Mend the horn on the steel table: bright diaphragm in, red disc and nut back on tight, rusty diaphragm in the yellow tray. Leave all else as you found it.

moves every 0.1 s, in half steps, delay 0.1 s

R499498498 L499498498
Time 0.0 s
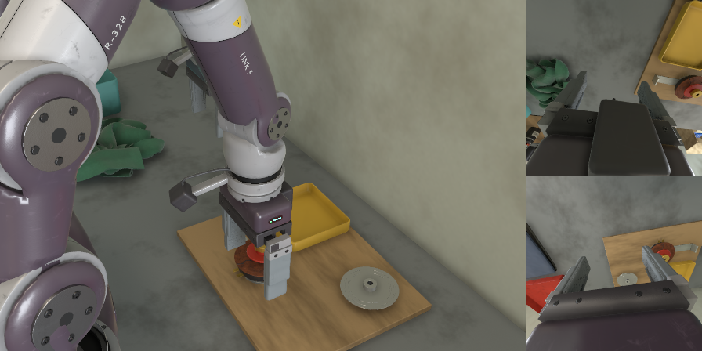C536 R499644399500600499449501586094e476528372 L477656512500600501551500414094e445550474

B501505500
B503517500
B506533500
B509544500
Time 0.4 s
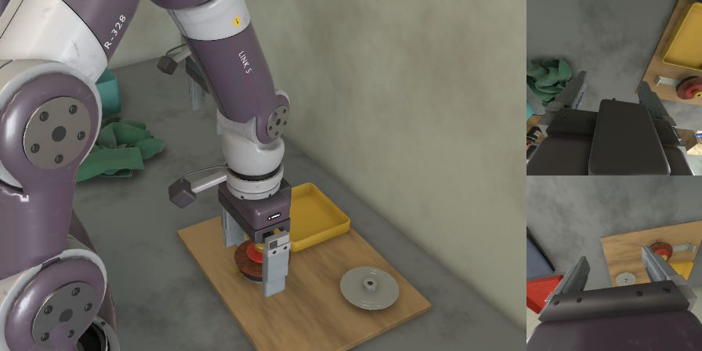C536 R498644404500600500449500586094e473528379 L475655518500600501551501414094e443550480

B510549500
B509546500
B507535500
B504520500
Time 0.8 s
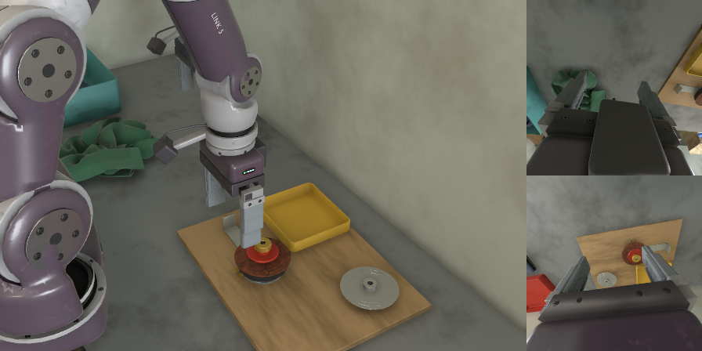C536 R491644425500600499449501586094e468528394 L468657538500600500551500414094e437550496

hold
hold
hold
hold
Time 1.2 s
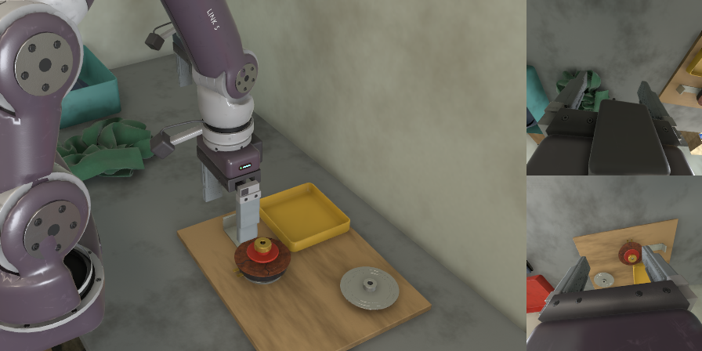C536 R490644425500600500449500586094e466528398 L468655538500600501551501414094e436550500

hold
hold
hold
hold
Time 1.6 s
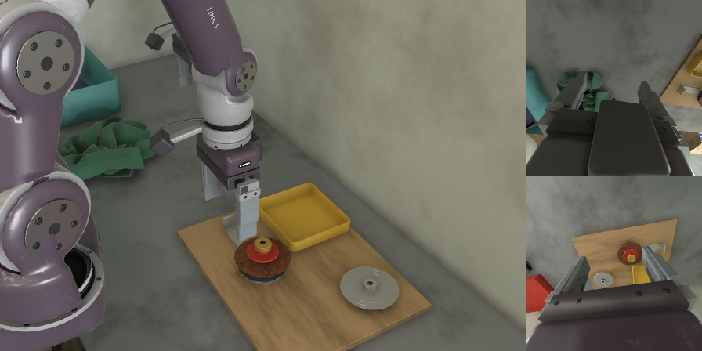C536 R490644426500600499449501586094e466528399 L468656540500600500551500414094e436550500

R503504501500512500460 L505502479500512496460
R506510508500526500460 L510508463498526492460
R510516515500542500460 L515516443497542486467
R513520520502554499483 L521522424494556480500
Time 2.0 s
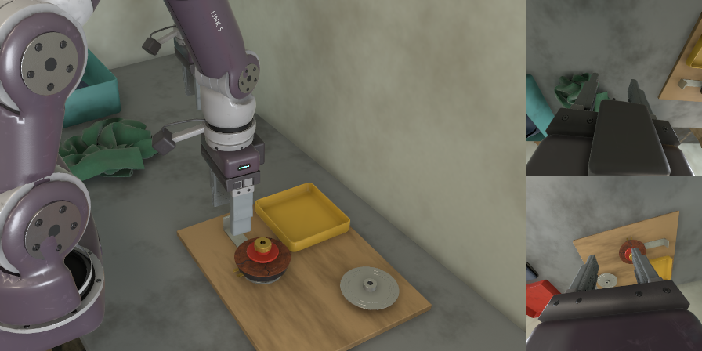C536 R491646427500600499461501592054e467529400 L469657534505600499539498408054e436550499

R514524522502562499500 L523522414493564479500
R515526524500566500500 L525524408493566477500
R516526526500568500500 L524524407493568477500
R516526526502568499500 L524524407493568477500
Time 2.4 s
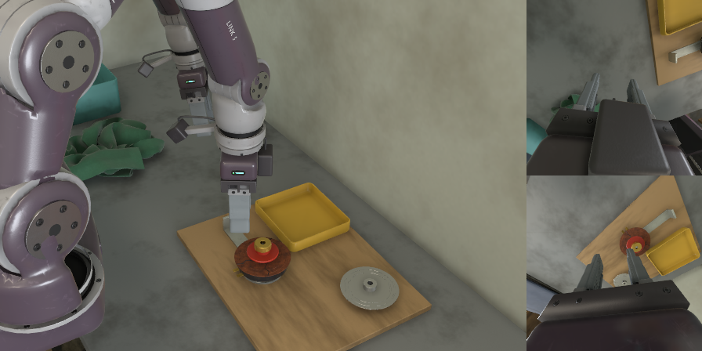C536 R494652433500600499508501600044e471534406 L475663515517598489492491401052e437549495

R515526524502568499500 L522524408493566477500
R515524524502568499500 L521524406492566475500
R516524526502568499500 L521524406492568475500
R516526526502566499500 L520522409493566477500
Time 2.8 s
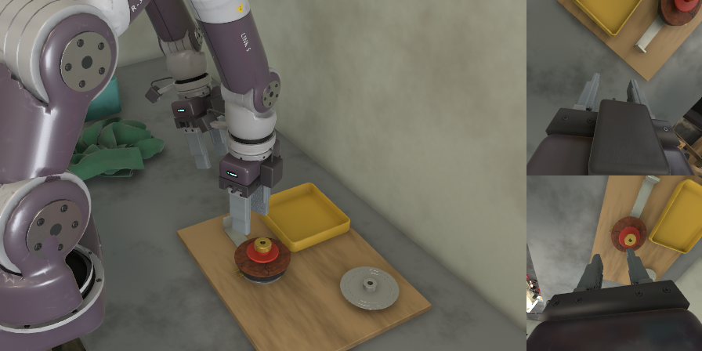C536 R498658439500600499556501583044e475539412 L480669496524593474443492418052e440554490

R516526526502566499500 L517520419493560479500
R515524524502564499500 L514520435495548482500
R512522519502558499500 L510520454496530488500
R508520512502546499500 L508518471497512495500
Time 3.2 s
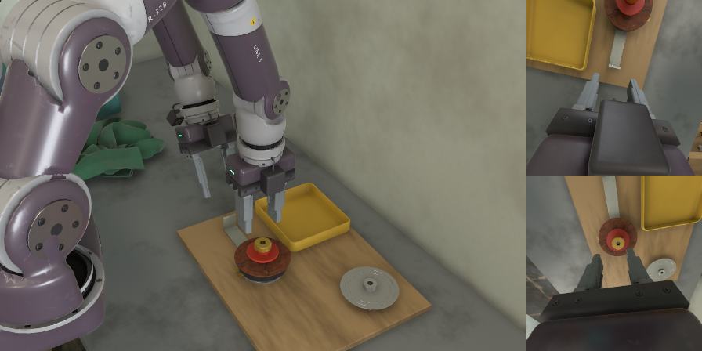C536 R501664445500600500589500546044e479546417 L484674480523589461415499448052e444560485

R505520509502528499500 L503510485
R503520505 L501502493
R501514502500502500500
hold
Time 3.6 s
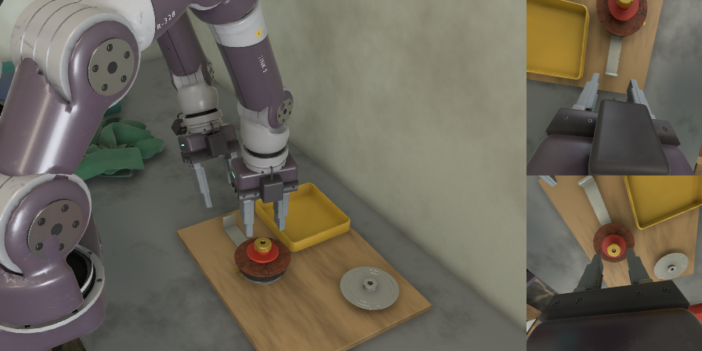C536 R503668447500600500595500530044e481550419 L485677477523589460413500450052e446563484

hold
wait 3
R496496497 L496498497
hold
R498498496
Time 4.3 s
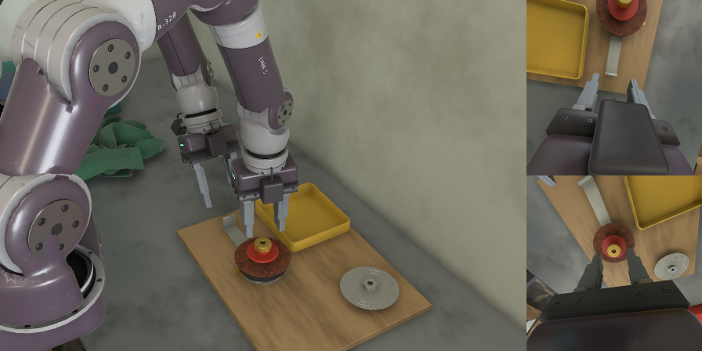C536 R503668447500600500595500530044e481550419 L484676477523588460414500450052e446563484

L499498498
hold
R499500498 L501500497
R499512498 L506512495
R499524498 L512528494500502500500
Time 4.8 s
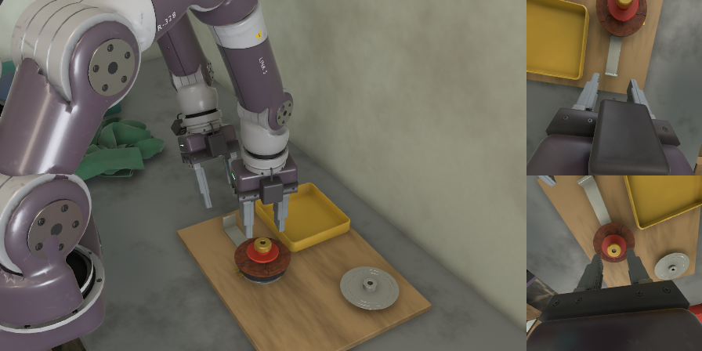C536 R503669446500600500595500530044e481550419 L485677477523588460414500450052e446563484

R499532498 L514538488
R499534498 L514540484
R498528496 L510532484
R499516498 L503520489
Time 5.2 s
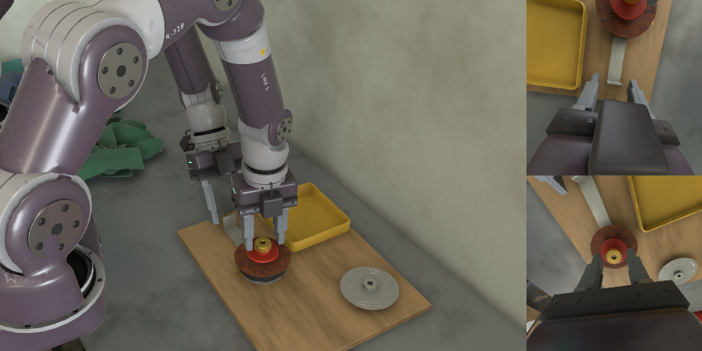C536 R503676446500600500595500530044e483556422 L488685475523588459413500451052e449570484

R497508499 L502508495
R497502499 L501502497
hold
hold
R499498498500500500460 L499498498500500500460
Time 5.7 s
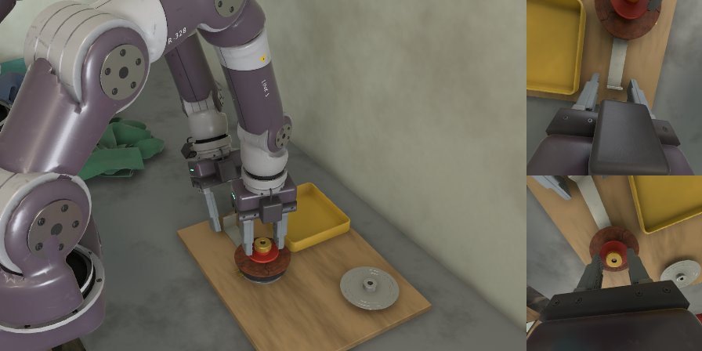C536 R503678446500600500595500530044e484558423 L489688474523588459413500451052e451573483

R499498498500500500460 L499498498500500500460
R499498498500500500468 L497498499500500500460
L499498498500500500475
hold
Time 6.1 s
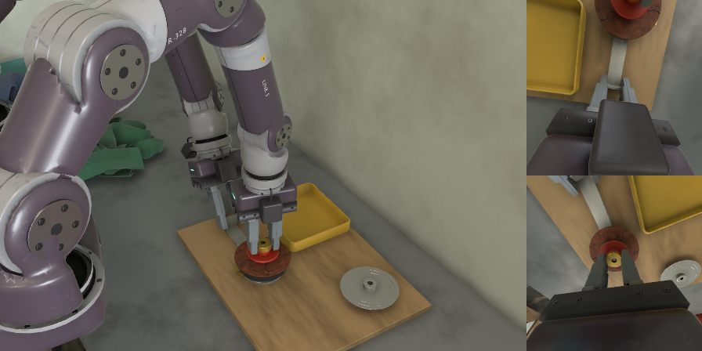C536 R503678446500600500595500530027e484558423 L489687474523588459413500451026e451573483

hold
R499498498500484500500
R499498498500462500500
R499498498499430498500
R499498498499406498500
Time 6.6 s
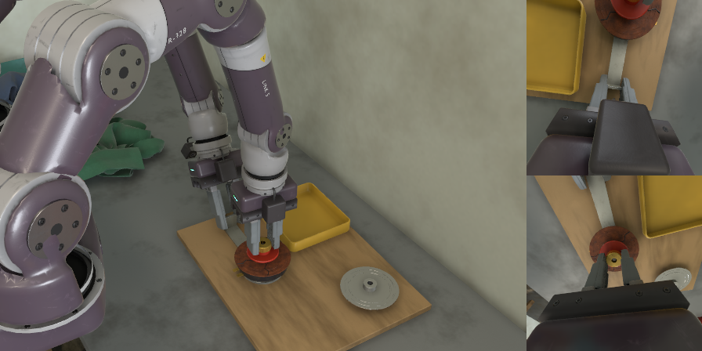C536 R503678446500600500588500548027e484558423 L489687474523588459413500451026e451573483

R499498498500394500500
R499498498500392500500
R499498498500390500500
R498498496500390500500
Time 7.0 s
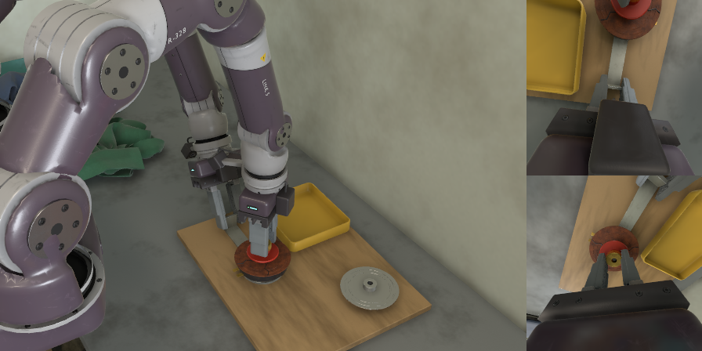C536 R503678447500600500516500599027e483558423 L489687474523588459413500451026e451573483

R498498496500392500500
R498498496500392500500
R498498496500392500500
R498498496500392500500
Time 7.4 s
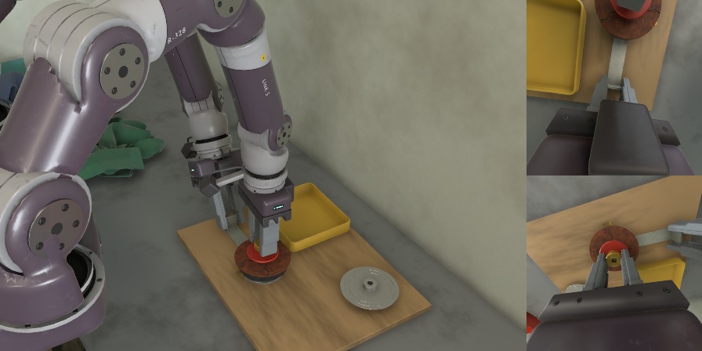C536 R503678447500600500439500579027e483558423 L489687474523588459413500451026e451573483

R498498496502390499500
R498498496502390499500
R498498496500390500500
R500498496499392498500
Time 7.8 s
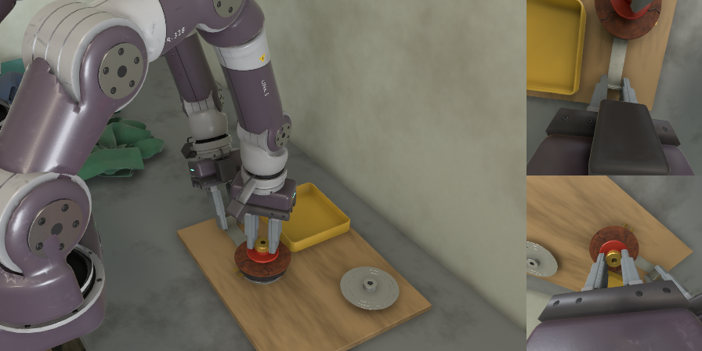C536 R503678447500600500402500519027e483558422 L489687474523588459413500451026e451573483

R500498496499392498500
R500498496499390498500
R500498496499392498500
R500498496499392498500
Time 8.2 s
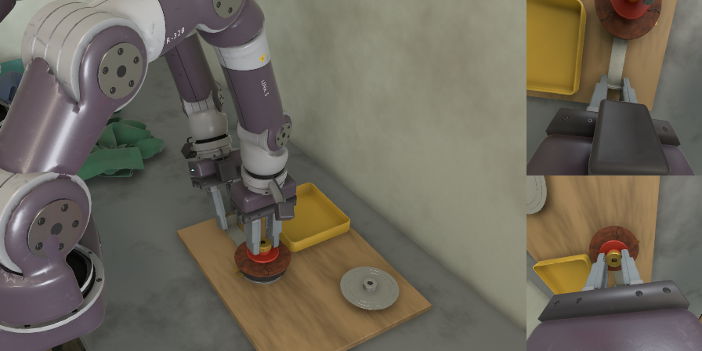C536 R502677447499600500420500441027e483558422 L489687474523588459413500451026e451573483

R500498496501392497500
R500498496501390497500
R501498497501390497500
R501498497502392499500
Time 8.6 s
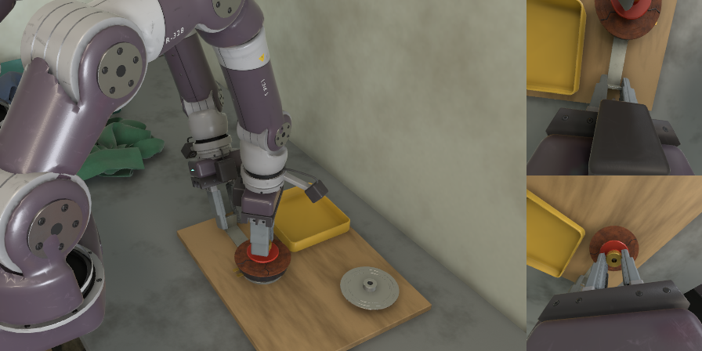C536 R502677447500600500489500401027e483558422 L489687474523588459413500451026e451573483

R501498497502392499500
R501498497502398499500
R501498497502436499500
hold
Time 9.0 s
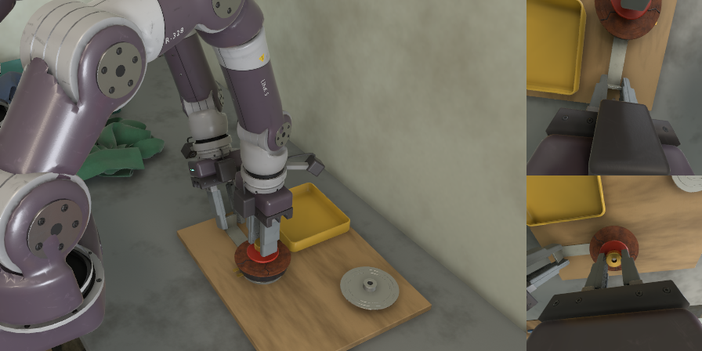C536 R502677446500600500560500420027e483558422 L489687474523588459413500451026e451573483

hold
hold
R501498497500544500510
R501498497500586500508
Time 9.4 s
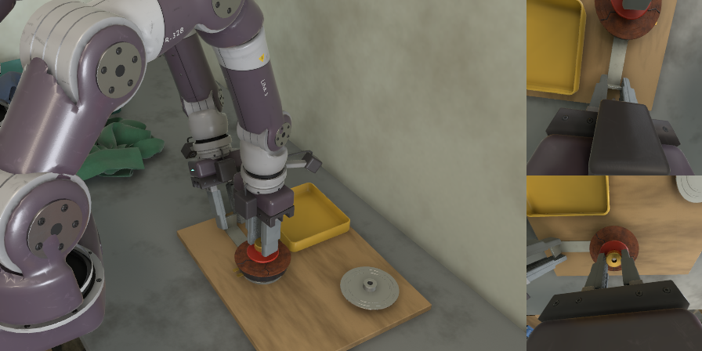C536 R502677446500600500560500420027e483558422 L489687474523588459413500451026e451573483

R500498500500602500500
R498498501500602500500
R498498501500604500500
R499498498500604500500
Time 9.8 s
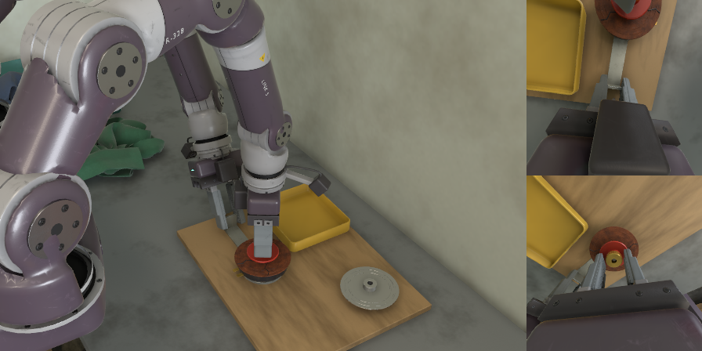C536 R503677447500600500479500402035e483558422 L489687474523588459413500451026e451573483

R499498498500602500500
R499498498500600500500
R498498501500602500500
R497500499500604500500
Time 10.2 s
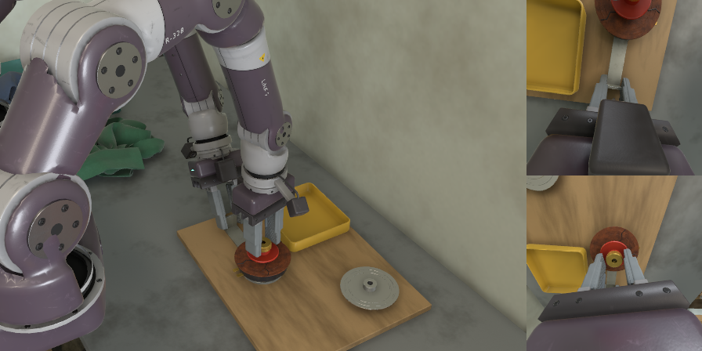C536 R503677447500600500422500437035e483558422 L489687474523588459413500451026e451573483

R499500498500604500500
R499498498500602500500
R499498498500600500500
R499498498500602500500
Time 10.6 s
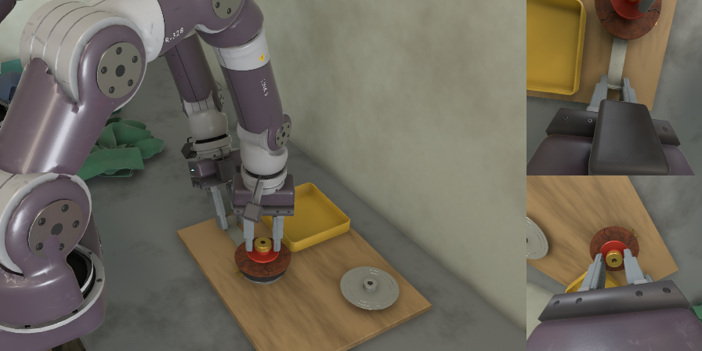C536 R503677447500600500400500509035e483558422 L489687474523588459413500451026e451573483

R499498498500604500500
R499498498501604502500
R499498498501602502500
R499498498500600500500
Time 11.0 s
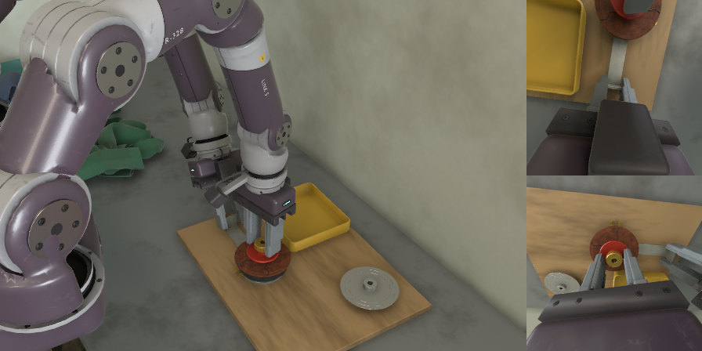C536 R503677447500600500436500577035e483558422 L489687474523588459413500451026e451573483

R497498499500602500500
R497498499500602500500
R499498498500602500500
R499498498500602500500
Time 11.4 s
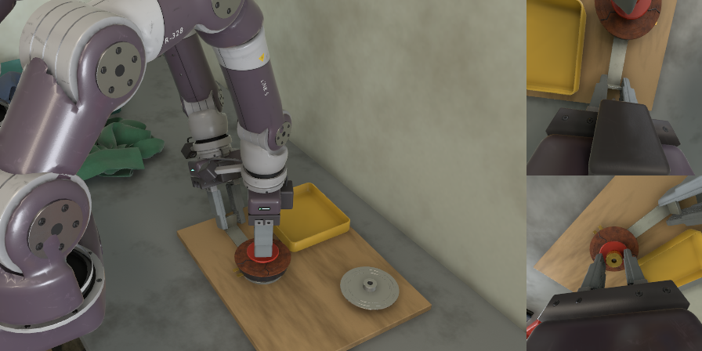C536 R503677447500600500507500600035e483558422 L489687474523588459413500451026e451573483

R499500498500602500500
R499500498500604500500
R499498498502602499500
R499498498502602499500
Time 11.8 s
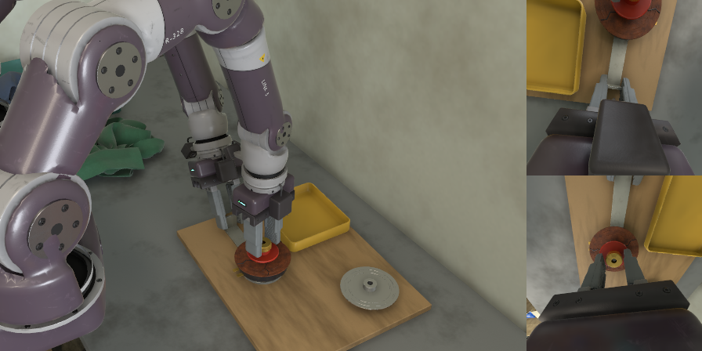C536 R503677447500600500575500566035e483558422 L489687474523588459413500451026e451573483

R497498499500602500500
R497498499500588500465
R499498498500512500500
R499498498500432500500
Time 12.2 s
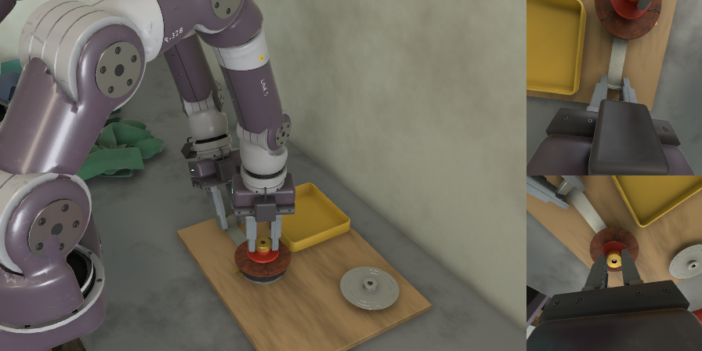C536 R503677447500600500600500508027e483558422 L489687474523588459413500451026e451573483

R499498498500396500500
R499498498500390500500
R499498498500388500500
R499498498500390500500
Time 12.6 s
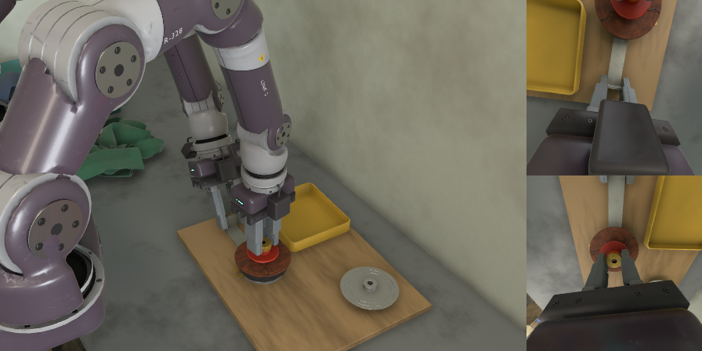C536 R502677447500600500567500574027e483558422 L489687474523588459413500451026e451573483

R499498498500390500500
R499498498500390500500
R499498498502390499500
R500498500502390499500
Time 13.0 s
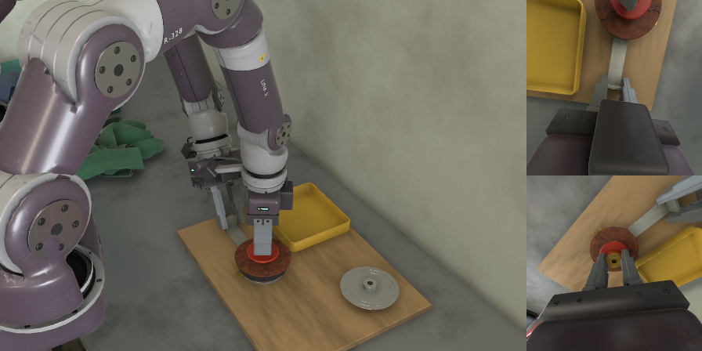C536 R502677447500600500491500600027e483558422 L489687474523588459413500451026e451573483

R500498500502390499500
R500498500502388499500
R500498500502390499500
R500498500502390499500
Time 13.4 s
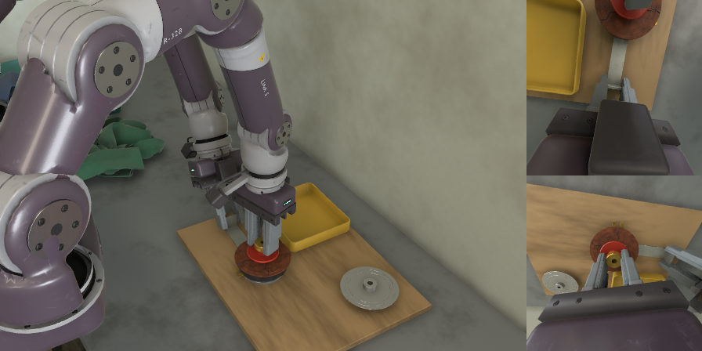C536 R502677446500600499420500560027e483558422 L489687474523588459413500451026e451573483

R500498500502388499500
R500498500502390499500
R500498500502392499500
R498498501502390499500
